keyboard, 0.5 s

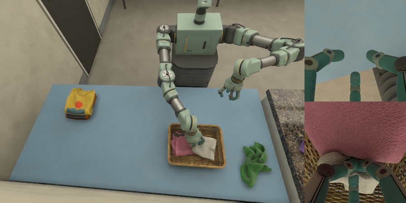R 193 991 266, 27 95 -18, 57 -1 82, 3, tips 0 -2 145, 1 7 146, -19 7 143. L 388 845 511, 0 100 0, -100 0 -10, 41, tips 0 29 147, 25 -14 147, -24 -14 147. Base. Camera 1835, -6 87 49, 100 7 0

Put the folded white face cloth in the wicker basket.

R> a2 w1 z30 thumb 0 -3 2 index 3 3 4 middle -2 1 3
